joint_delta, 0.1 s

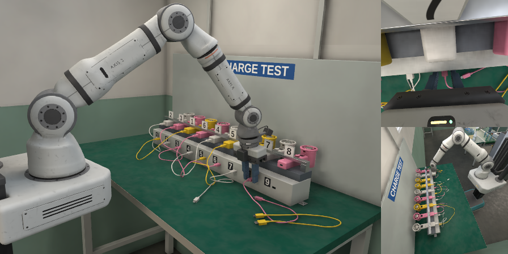R joints 28 48 95 4 29 -21, 602 -279 49, 14 -4 -99, -18 -98 1, 30. Torso joints 533. Base. Camera -308 -822 472, 72 66 -23, 68 -73 2

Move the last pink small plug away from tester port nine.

R501494505500501500496 B500500500
